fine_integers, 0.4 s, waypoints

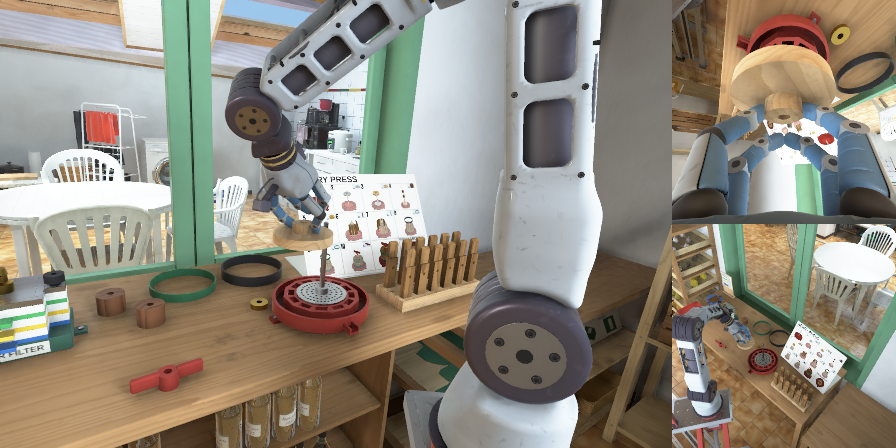R 566 -282 246, -27 -57 -78, 91 -42 0, 34, tips 18 -25 147, 18 25 147, -18 6 143, -18 -6 143. Camera 498 414 437, 2 -96 -28, -100 -4 7
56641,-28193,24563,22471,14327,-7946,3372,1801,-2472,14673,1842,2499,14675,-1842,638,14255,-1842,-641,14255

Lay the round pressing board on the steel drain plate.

53452,-37223,26667,22453,14320,-7940,1902,1801,-1356,14343,1842,669,14087,-1842,204,14065,-1842,-208,14065
